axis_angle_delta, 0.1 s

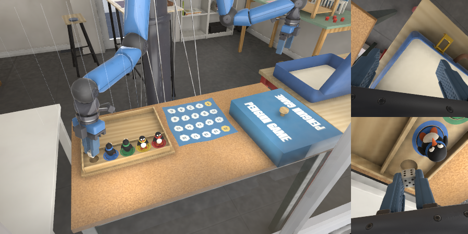R 270 -653 67, 5 -19 -98, 95 30 -1, 21. L 451 383 170, 0 0 -100, 0 100 0, 94. Base. Camera 850 -830 655, -54 55 -64, 71 70 0

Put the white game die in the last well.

right position: 0.0 0.0 -1.5; rotation: -0.83 -0.56 -0.02 0.2; gripper: 0.0
left position: 0.0 0.0 0.0
base: 0.0 0.0 0.0
